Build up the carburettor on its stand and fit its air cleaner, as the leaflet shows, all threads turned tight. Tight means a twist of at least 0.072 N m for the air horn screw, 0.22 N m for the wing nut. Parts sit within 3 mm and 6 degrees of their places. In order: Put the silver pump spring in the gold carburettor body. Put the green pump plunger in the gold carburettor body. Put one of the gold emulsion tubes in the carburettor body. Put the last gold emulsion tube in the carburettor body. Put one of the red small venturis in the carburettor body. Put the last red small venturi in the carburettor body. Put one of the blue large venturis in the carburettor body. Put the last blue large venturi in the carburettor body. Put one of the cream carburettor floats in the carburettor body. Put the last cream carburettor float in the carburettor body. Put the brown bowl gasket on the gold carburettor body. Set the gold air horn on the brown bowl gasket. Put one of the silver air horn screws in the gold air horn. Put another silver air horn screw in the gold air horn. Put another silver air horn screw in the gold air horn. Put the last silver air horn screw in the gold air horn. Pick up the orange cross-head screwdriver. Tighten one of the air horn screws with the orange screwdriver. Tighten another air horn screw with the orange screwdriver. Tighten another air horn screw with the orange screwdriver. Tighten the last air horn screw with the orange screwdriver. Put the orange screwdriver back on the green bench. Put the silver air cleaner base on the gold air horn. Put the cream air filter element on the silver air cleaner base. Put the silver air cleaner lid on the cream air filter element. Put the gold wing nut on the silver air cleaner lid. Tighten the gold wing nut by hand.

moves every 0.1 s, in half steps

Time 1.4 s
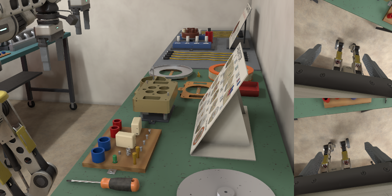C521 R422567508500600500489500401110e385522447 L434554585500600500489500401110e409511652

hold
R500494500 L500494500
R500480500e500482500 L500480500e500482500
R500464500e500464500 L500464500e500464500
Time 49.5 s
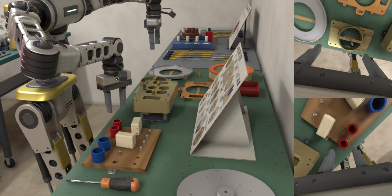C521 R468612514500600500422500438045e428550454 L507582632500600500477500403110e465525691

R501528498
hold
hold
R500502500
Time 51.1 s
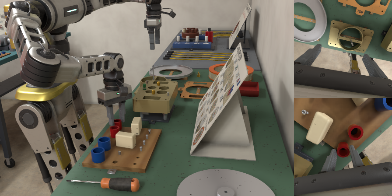C521 R468623514500600500422500437031e428554455 L507582632500600500477500403110e465525691

hold
R500500500500500500495
hold
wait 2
R500472500
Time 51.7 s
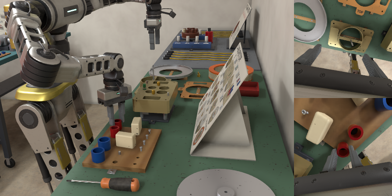C521 R468623514500600500422500437031e428554455 L507582632500600500477500403110e465525691

R502440501
R505418507
R513410519502498501500e529460503
R531426544500484503500
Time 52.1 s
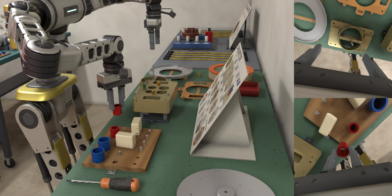C521 R469606516501600501423501437031e431548454 L507582632500600500477500403110e465525691

R548446565499470502500
R556460577500464500500
R558468581500466500500
R559472582500468500500
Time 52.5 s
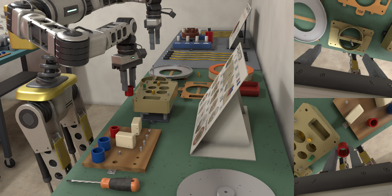C521 R481596532499600500441499420031e450545467 L507582632500600500477500403110e465525691

R559470582501466498500
R558470581501466498500
R557472578501468498500
R556480574501468498500
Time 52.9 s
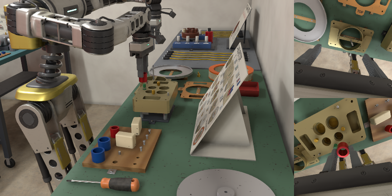C521 R493590550499600500463500407031e464541485 L507582632500600500477500403110e465525691

R548492565501470498500
R530518540501482498500
R512544517
R503552505
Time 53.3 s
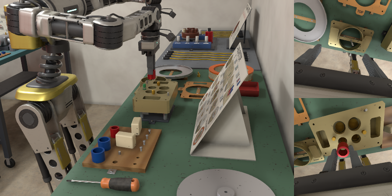C521 R500593560500600500477500403031e468542495 L507582632500600500477500403110e465525691

R503546500
R500526500
hold
R498500499
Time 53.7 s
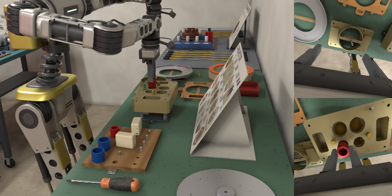C521 R500600560500600501477501403031e468545495 L507582632500600500477500403110e465525691

hold
hold
R501504498
R501506498
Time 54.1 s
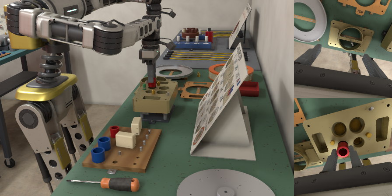C521 R500600560500600501477501403031e468545495 L507582632500600500477500403110e465525691

R501510498
R500510500
R500510500
R500510500
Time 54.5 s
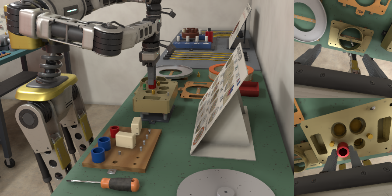C521 R501602560500600501476501403031e467546495 L507582632500600500477500403110e465525691

R500512500
R500512500
R498512499
R500510500
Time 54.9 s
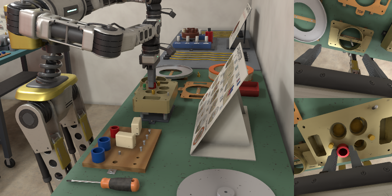C521 R500605560500600501477501403031e467548495 L507582632500600500477500403110e465525691

R500510500
R500508500
hold
hold
R500502500500500500510
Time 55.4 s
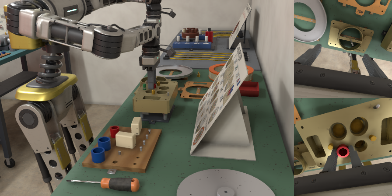C521 R500606560500600501476501403031e467548495 L507582632500600500477500403110e465525691

R500502500500500500506
hold
hold
R500494500
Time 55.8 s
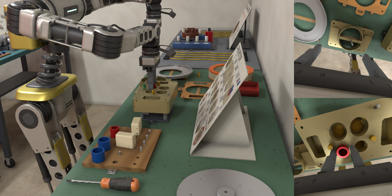C521 R500606560500600501476501403037e467548495 L507582632500600500477500403110e465525691

R500472500
R497452495
R485452475
R471464450499500502503
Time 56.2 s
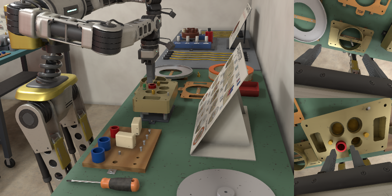C521 R499598557500600501476501403037e467544492 L507582632500600500477500403110e465525691

R461488431
R454508421500500500500
R452518417
R454518418
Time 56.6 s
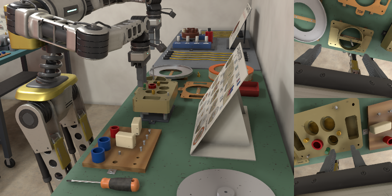C521 R490598540500600501476501403040e457544475 L507582632500600500477500403110e465525691

R452518419
R452518419499500502503
R452518419
R454516418
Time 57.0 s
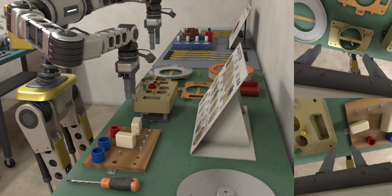C521 R479602522500600500476500403043e442545460 L507582632500600500477500403110e465525691

R454516418
R452520419
R456530428
R464538440
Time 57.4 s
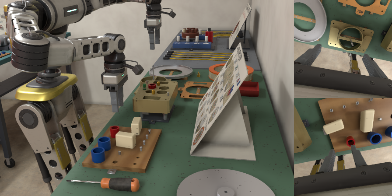C521 R469607505500600500476500403043e423543450 L507582632500600500477500403110e465525691

R481544466
R495542491
R500526500
hold
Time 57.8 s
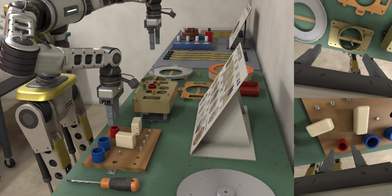C521 R467615500500600500477500403043e418545449 L507582632500600500477500403110e465525691

hold
R500502500
R502514501
R500526500
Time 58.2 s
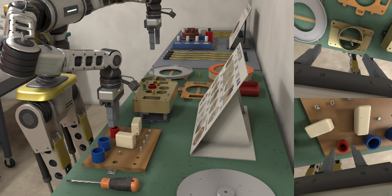C521 R467617500500600500476500403043e418546449 L507582632500600500477500403110e465525691

R500532500
R502530501
R500518500
R500506500
